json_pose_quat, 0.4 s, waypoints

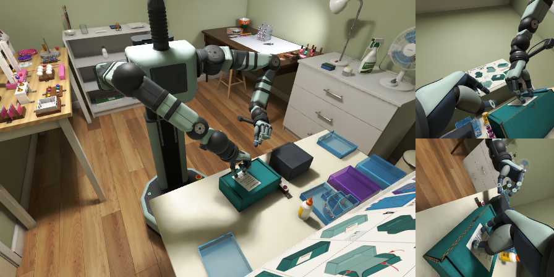R 506 128 75, 20 4 -98, -22 97 -1, 14, tips 12 20 105, 12 57 105, 6 36 62, -8 34 56. L 442 241 124, 66 -60 -45, -57 0 -82, 9, tips 13 -24 105, 13 -55 105, 6 -36 63, -8 -34 55. Base. Camera 946 -196 670, -71 31 -63, 41 91 0
{"right": {"position": [0.506, 0.128, 0.075], "rotation": [0.101, -0.113, 0.988, 0.008], "gripper": 0.014, "thumb": [0.012, 0.020, 0.105], "index": [0.012, 0.057, 0.105], "middle": [0.006, 0.036, 0.062], "ring": [-0.008, 0.034, 0.056]}, "left": {"position": [0.442, 0.241, 0.124], "rotation": [0.113, -0.489, 0.698, -0.510], "gripper": 0.009, "thumb": [0.013, -0.024, 0.105], "index": [0.013, -0.055, 0.105], "middle": [0.006, -0.036, 0.063], "ring": [-0.008, -0.034, 0.055]}, "base": [0.000, 0.000, 0.000]}

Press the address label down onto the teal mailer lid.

{"right": {"position": [0.505, 0.137, 0.077], "rotation": [0.096, -0.117, 0.988, 0.030], "gripper": 0.013, "thumb": [0.012, 0.021, 0.105], "index": [0.013, 0.058, 0.105], "middle": [0.005, 0.036, 0.062], "ring": [-0.008, 0.034, 0.055]}, "left": {"position": [0.444, 0.241, 0.124], "rotation": [0.112, -0.490, 0.698, -0.510], "thumb": [0.013, -0.023, 0.105], "index": [0.013, -0.055, 0.106], "middle": [0.006, -0.036, 0.062]}}
